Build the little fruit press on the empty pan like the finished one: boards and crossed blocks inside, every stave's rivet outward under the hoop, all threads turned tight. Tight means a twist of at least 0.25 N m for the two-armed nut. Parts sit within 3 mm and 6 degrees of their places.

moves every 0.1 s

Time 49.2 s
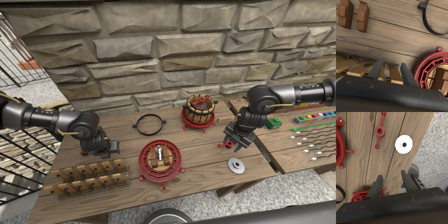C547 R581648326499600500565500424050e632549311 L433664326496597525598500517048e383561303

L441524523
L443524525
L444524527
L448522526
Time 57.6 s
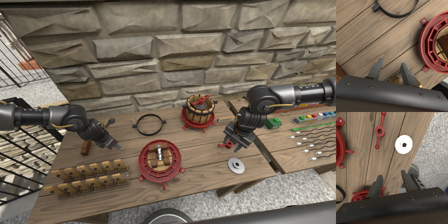C547 R581648326499600500565500424050e632548311 L429666339516596521581500441048e378561300

L431518505500472500500e467518467
L430519505500471501500
L431518505500471501500
L432518504500471501500
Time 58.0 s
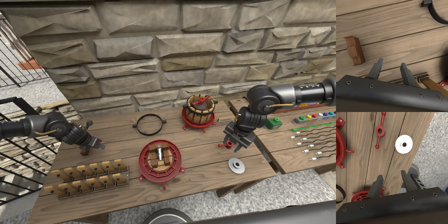C547 R581648326500600500565500424050e632548311 L402674341506597525597500477048e367567288

L433518503500472500500
L438516503500475500500
L446514502500479500500
L462510502501484501500
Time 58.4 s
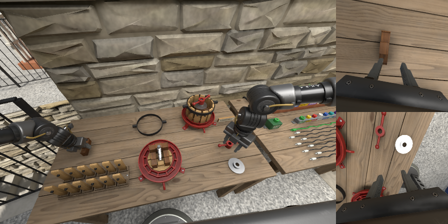C547 R581648326500600500565500424050e632548311 L379680342498597525600499510048e363571281

L474507502501489501500
L486504501500494501500
hold
L499500500500499500500
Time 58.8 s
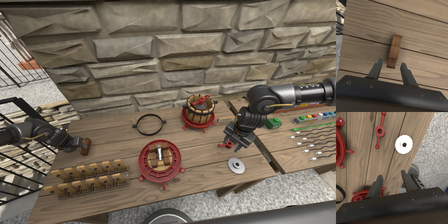C547 R581648326499600500565500424050e632548311 L373682343495597525598500518048e362573281

hold
hold
L501506500e503501504
L501512500
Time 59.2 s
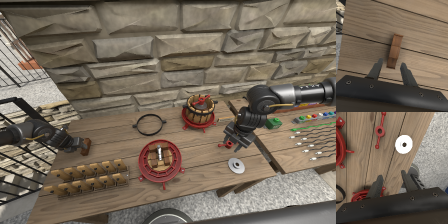C547 R581648326500600500565500424050e632548311 L373683343495597525598500518048e363573281

L501519500500501500500
L501523500
L501521500
L500514500
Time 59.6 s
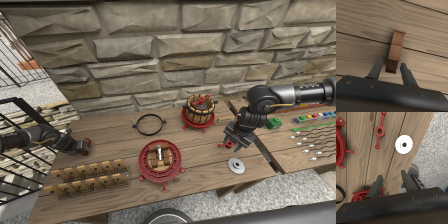C547 R581648326500600500565500424050e632548311 L374691343496597525598500517048e365578283

L501507500
hold
hold
L500500500500500500467
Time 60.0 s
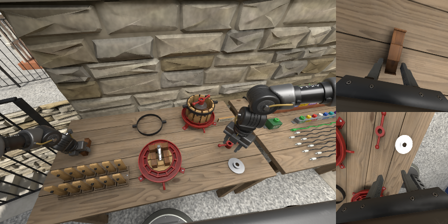C547 R581648326500600500565500424050e632548311 L374692343496597526598500517048e366580283

L499500500
hold
hold
hold
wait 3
